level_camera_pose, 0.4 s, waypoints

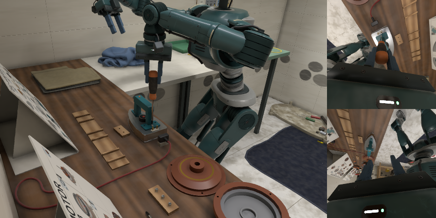R -178 242 1111, 41 83 -38, 46 17 87, 50. L -20 334 817, -1 100 0, -100 -1 7, 28. Base. Camera 558, 2 48 88, 100 -4 0
R456561528541583462546517587050 L495583454499600500400499507028 B500500500

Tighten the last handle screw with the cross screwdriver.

L495585454499600500407499464008
